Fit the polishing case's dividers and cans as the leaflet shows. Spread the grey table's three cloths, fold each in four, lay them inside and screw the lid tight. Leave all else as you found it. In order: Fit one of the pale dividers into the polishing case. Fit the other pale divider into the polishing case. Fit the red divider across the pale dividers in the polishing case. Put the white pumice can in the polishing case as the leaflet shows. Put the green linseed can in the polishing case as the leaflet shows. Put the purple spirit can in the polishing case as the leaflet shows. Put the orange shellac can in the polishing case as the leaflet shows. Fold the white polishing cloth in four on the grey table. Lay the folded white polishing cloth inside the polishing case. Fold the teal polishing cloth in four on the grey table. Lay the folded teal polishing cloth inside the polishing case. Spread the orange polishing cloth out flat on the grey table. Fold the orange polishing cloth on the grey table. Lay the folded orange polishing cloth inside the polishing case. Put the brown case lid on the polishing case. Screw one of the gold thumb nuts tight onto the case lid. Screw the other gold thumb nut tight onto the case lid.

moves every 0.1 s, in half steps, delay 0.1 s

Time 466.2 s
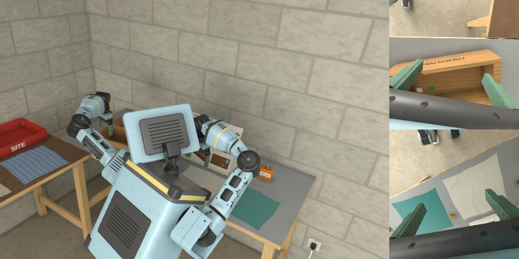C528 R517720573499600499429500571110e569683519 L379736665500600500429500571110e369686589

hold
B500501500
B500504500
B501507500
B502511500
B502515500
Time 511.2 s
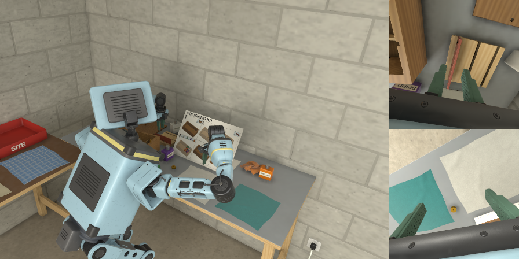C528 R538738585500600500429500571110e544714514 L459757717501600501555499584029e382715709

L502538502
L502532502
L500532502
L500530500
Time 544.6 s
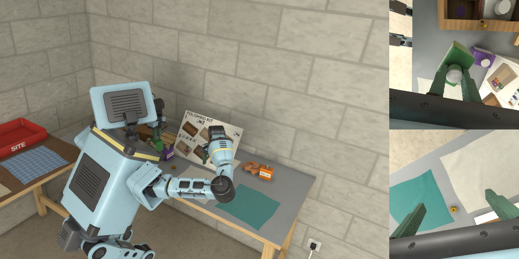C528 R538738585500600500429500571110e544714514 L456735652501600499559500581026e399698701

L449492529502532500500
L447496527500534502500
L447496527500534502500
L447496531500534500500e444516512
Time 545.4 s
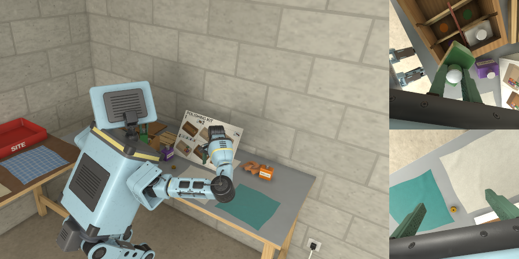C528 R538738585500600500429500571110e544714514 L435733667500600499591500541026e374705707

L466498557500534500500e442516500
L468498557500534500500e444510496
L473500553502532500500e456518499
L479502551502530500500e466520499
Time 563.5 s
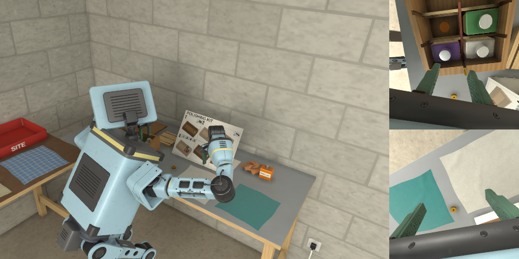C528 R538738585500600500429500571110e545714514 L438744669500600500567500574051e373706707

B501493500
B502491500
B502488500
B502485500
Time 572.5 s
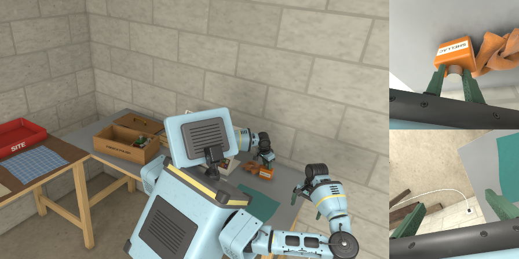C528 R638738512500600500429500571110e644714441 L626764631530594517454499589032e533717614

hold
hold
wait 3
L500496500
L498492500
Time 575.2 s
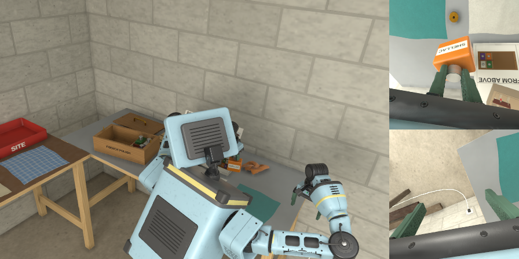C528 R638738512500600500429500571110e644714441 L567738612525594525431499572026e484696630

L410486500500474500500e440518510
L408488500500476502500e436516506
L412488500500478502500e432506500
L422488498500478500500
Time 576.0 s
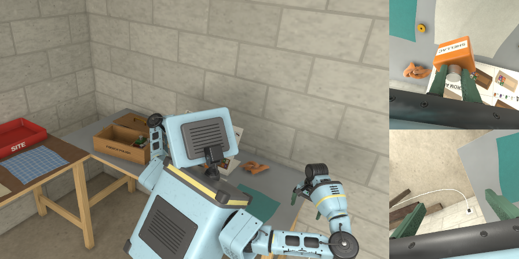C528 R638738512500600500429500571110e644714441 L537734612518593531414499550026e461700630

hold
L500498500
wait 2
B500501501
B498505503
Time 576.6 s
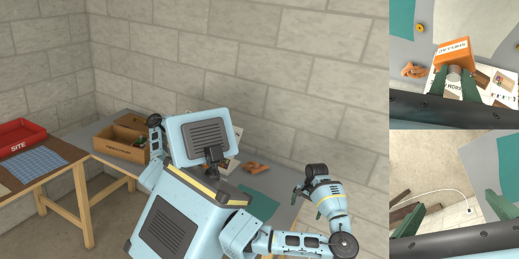C528 R638738512500600500429500570110e644714441 L537734612517593531413499550026e461700630

B496511507
B494516510
B493521514
B491526517
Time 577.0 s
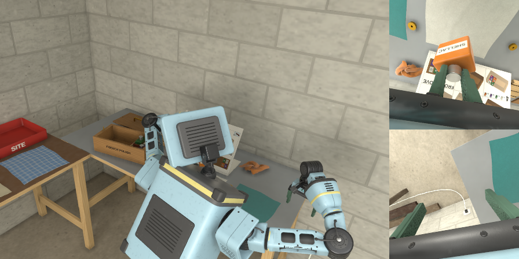C528 R631738518500600500427500568110e639714448 L527734616516593532412499547026e451700632

B490529519
B489532520
B488534521
B487535523
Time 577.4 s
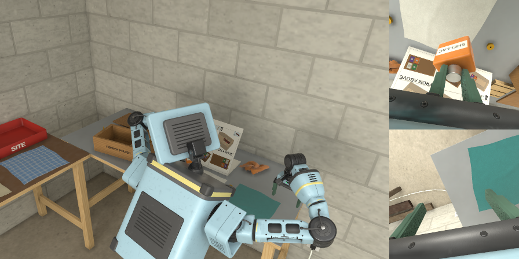C528 R616738532500600500423500564110e629714462 L506734623514593533409499541026e429700634

B487535523
B488534522
B488533521
B489530519
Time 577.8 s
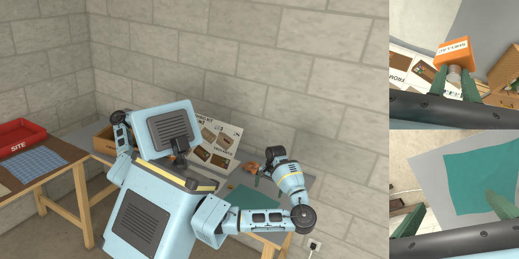C528 R598738546500600500419500558110e616714477 L483734629512593533406500535026e405700635

B491527517
B492522515
B494518512
B496513508
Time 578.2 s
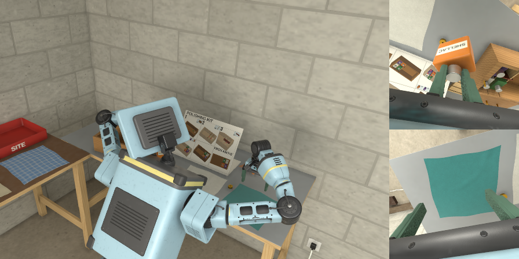C528 R585738556500600500416500554110e607714487 L465734633511593534405500530026e388700634

B498507504
hold
hold
hold
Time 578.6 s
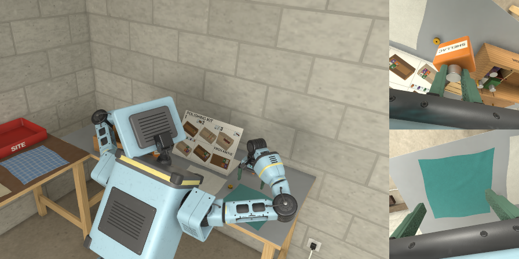C528 R584738556500600500416500554110e605714488 L464734633510593534405500530026e386700634

hold
hold
L494498504500496500500
L488498510500490500500
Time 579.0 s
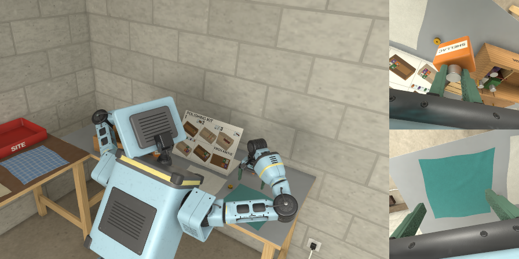C528 R584738556500600500416500554110e605714488 L464734633510594534404499529026e386700634

L480498517500484500500
L469498525500478500500
L461498531500472500500
L457496535500466500500
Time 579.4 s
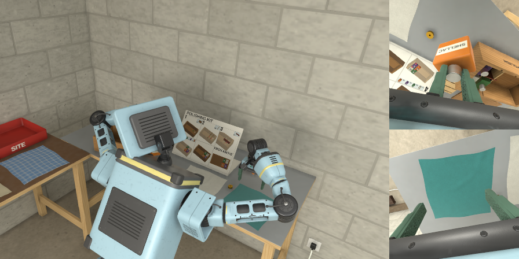C528 R584738556500600500416500554110e605714488 L457734639504594535401500513026e382702633

L455496535500466500500
L453498537500466500500
L453498537500466500500
L453498537498466500500e476508489
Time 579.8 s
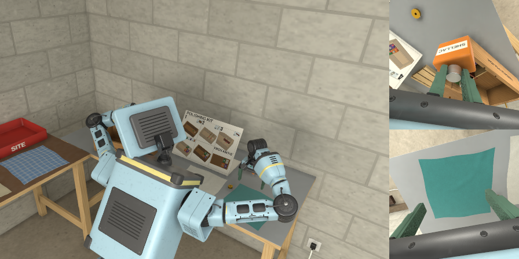C528 R584738556500600500416500554110e605714488 L447733647495594535401500486026e376705632

L453498537500470500500e474508487
L451496537500472500500
L449498539500476500500
L447500541500478500500
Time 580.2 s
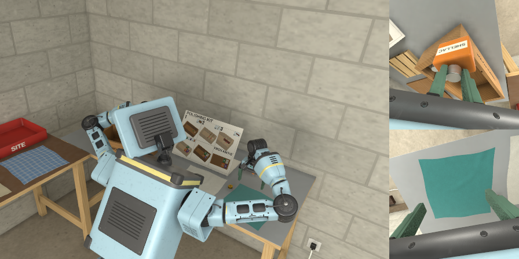C528 R584738556500600500416500554110e605714488 L437733655488594532406500466026e371708629

L447500543500480500500
L447500541500480500500
L449500541502482500500
L451500539502484500500
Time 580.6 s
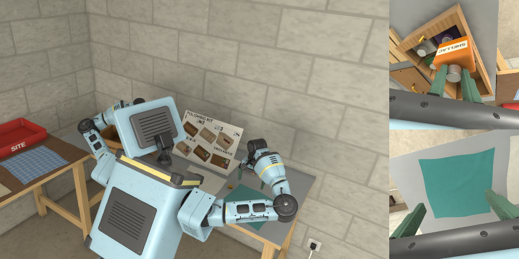C528 R584738556500600500416500554110e605714488 L425733665484594530412500452026e366712627

L459502533500486500500
L467502525500488500500
L478502517
L488502510500498500500
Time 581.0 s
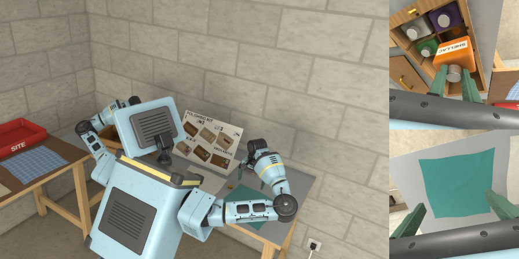C528 R584738556500600500416500554110e605714488 L417734671482594529417501445026e364714625

L494502506
hold
hold
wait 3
L502500498
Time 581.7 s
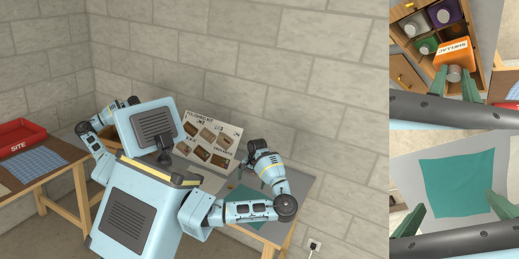C528 R584738556500600500416500554110e605714488 L417734672481594529417501444026e363714625

hold
hold
hold
L504498500
L506500500500500502500
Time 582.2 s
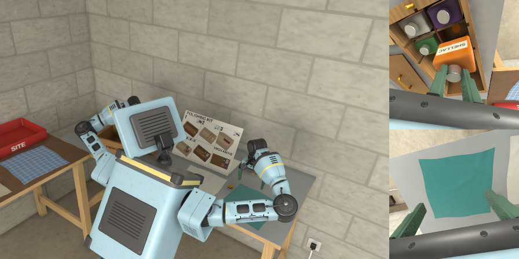C528 R584738556500600500416500554110e605714488 L417734672481594529417501444026e364714625

L508502500
L510504502
L510506502
L508510500
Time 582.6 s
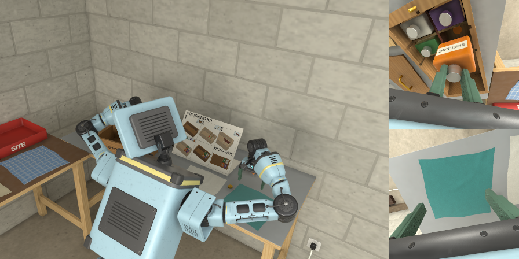C528 R584738556500600500416500554110e605714488 L419736672481594528417500444026e365714626

L504514498
L500518500
L500524500
L500528500
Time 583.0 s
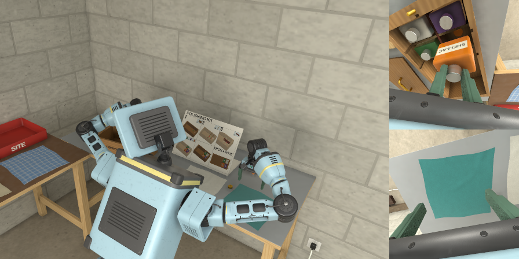C528 R584738556500600500416500554110e605714488 L420740672481594528417500444026e364715626

L500530500
L500530500
L500528500
L500530500
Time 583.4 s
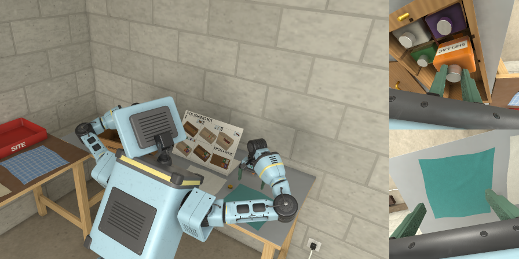C528 R584738556500600500416500554110e605714488 L420747672481594528417500445026e363718626

L500530500
L500530500
L500530498
L500530498
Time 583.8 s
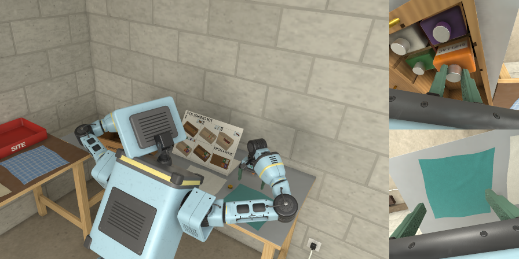C528 R584738556500600500416500554110e605714488 L420754672481594528417500444026e362720625

L500526500
L500522500
L500516500
L500510500
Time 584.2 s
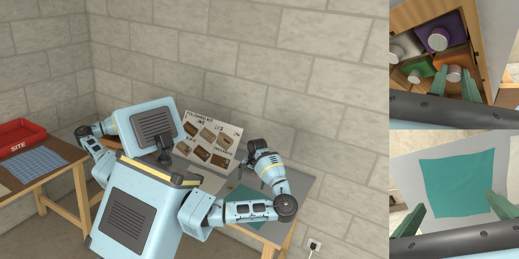C528 R584738556500600500416500554110e605714488 L420759672481594528417500445026e361722625

L500508500
L500508500
L500506500
L500506500
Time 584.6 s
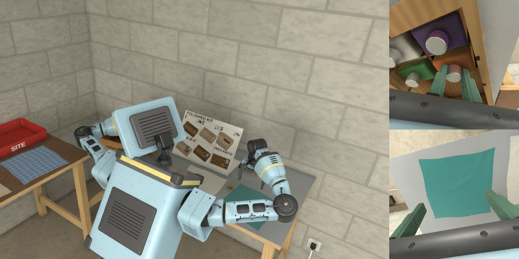C528 R584738556500600500416500554110e605714488 L420761672481594528417500445026e361723624

hold
L500502498500500502500
hold
L500502500500500500500
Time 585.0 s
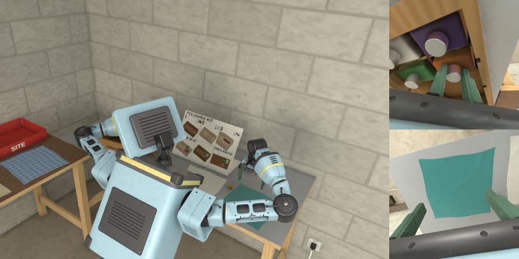C528 R584738556500600500416500554110e605714488 L420761672480594529417500444026e361723625

L500502500
hold
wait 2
L500502500500500500510
hold
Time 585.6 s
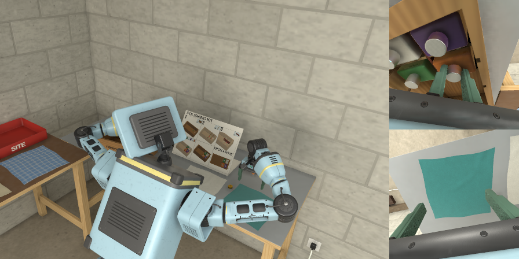C528 R584738556500600500416500554110e605714488 L420762672481594528417500445035e361723625

hold
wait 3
L500492500
L500484500
L500472500
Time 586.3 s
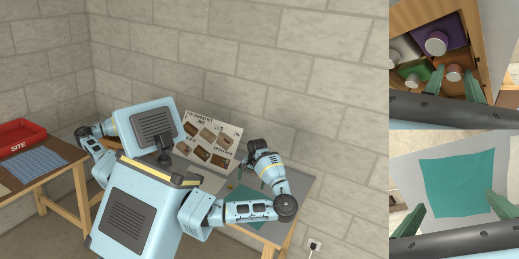C528 R584738556500600500416500554110e605714488 L420760672481594529417500445036e361722625

L500460500500500500503
L502452498e506480502
L504450498500504500500
L510456494498510500500
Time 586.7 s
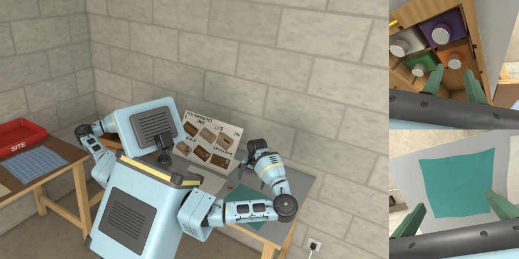C528 R584738556500600500416500554110e605714488 L420750672481594529416500446039e362719625

L518468488494514500500
L526480485492522500500
L535490479492530500500
L539498475490534498500
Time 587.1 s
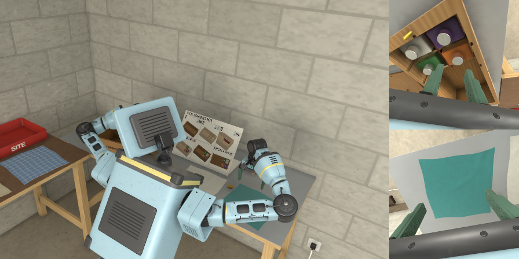C528 R584738556500600500416500554110e605714488 L426745668486595527408497460039e365716627

L541502475490536498500
L541502475490536498500
L543502473488538498500
L543502473488538500500
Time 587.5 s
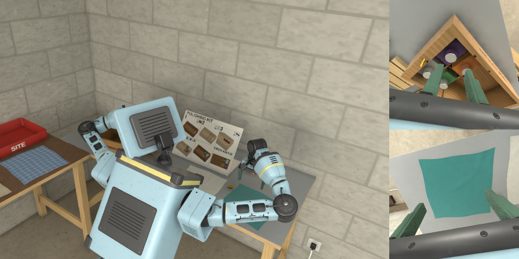C528 R584738556500600500416500554110e605714488 L435745662494597522401497487039e367715629

L541502473490536500500e516486508
R496502502500496500500 L541502473490536498500
R492504502500492500495 L541502473490536498500
R486506504500488500500 L539502473490536498500
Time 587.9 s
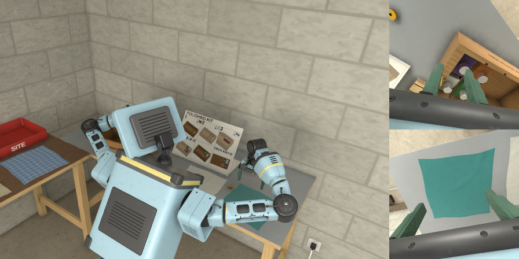C528 R583739557500600500414500551105e605714489 L444746656500599515401497516039e371713631

R482510508500482500496 L537504471490536500500
R476512509500478500500 L535506471492536500500
R472514509500474500495 L533508471494536500500
R470514511500472500500 L529512469496538502500
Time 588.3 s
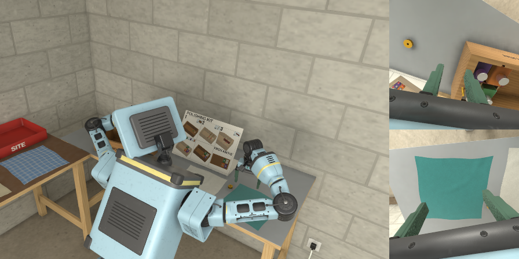C528 R578741558500600500407500537096e605714491 L451747650503600509410499543039e376712634

R470514511500474500496 L527514467498538502500e514492506
R470516509500474500500 L527514467500538502500
R470516509500472500495 L525514467500538502500
R472514511500472500500 L527516467498538502500
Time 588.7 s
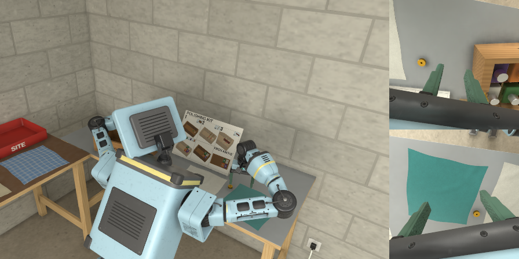C528 R571745561500600500401500516087e606715496 L457750642503600507426498567039e380711635

R472514511500474500495 L525516467498538502500
R470514509500474500500 L525516467498538502500
R470514509500472500496 L525514467500538502500
R470514509500472500500e497496522 L527514467500538502500
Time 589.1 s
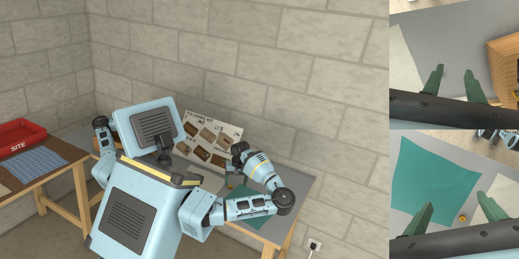C528 R565748563500600500400500495078e605715501 L463754635503600505449497586039e385711638

R472514511500474502495e497496520 L527514467498536502500
R472514511500474502500 L525514467498536502500e526492509
R470516509500472500495 L525516469500538500500
R470516509500472500500 L525516469500538500500
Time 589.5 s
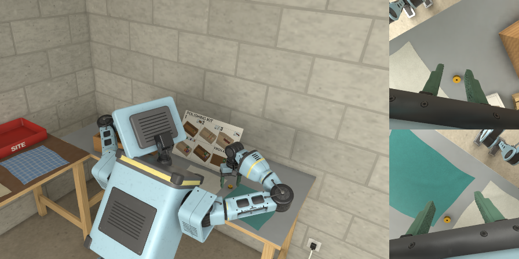C528 R558751565500600500403500475068e605714506 L468757627503600504475497597039e391710640

R472514511500474500496 L525516467498538502500
R472514511500474500500 L525514467498538502500
R470514509500474500495 L525514467498538502500
R470514509500472500500 L527514467500538502500
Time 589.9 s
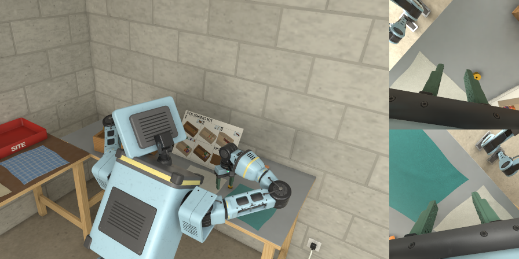C528 R552754567500600500410500456059e604715513 L474760620502600502505498600039e399711642

R470514511500472500496 L527514467500538502500
R472516511500474500500 L525516467498538502500e540496505
R472516509500474500495 L525516467498536502500
R470514509500472500500 L523514467500534502500
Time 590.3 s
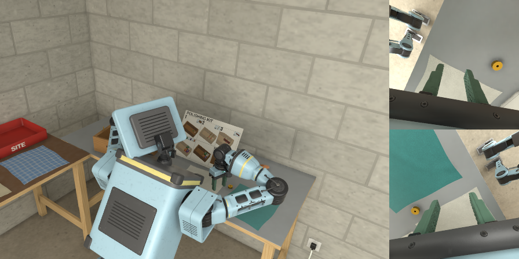C528 R545758570500600500422500438050e602717520 L479764612501600501533499594039e408711644

R470514511500472500495 L523516471500532500500
R470514511500474500500e489502532 L521522475500528500500
R472514509500474500497e489500528 L517528478500520502500
R474516509500476500500e491504526 L512532482500510500500
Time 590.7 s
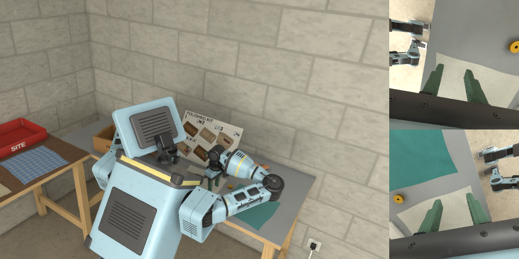C528 R538761572500600500436500423042e600718527 L483768606500600501552499585039e417712645

R476518507500478500500 L508536486498504500500
R478522507500484500500 L506536490498502500500
R484524506500490500500 L506536492
R488526502 L506530492
